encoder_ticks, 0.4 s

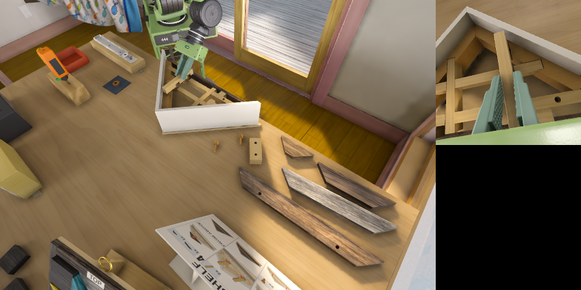R joints -11 28 137 81 -40 159, 679 -32 119, 42 -57 -71, -81 -59 -1, 17. Torso joints 615. Base. Camera 1398 -25 703, -55 9 -83, 23 97 -5
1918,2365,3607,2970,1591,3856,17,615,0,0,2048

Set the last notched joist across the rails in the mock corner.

1915,2374,3609,2966,1583,3869,8,615,0,0,2048
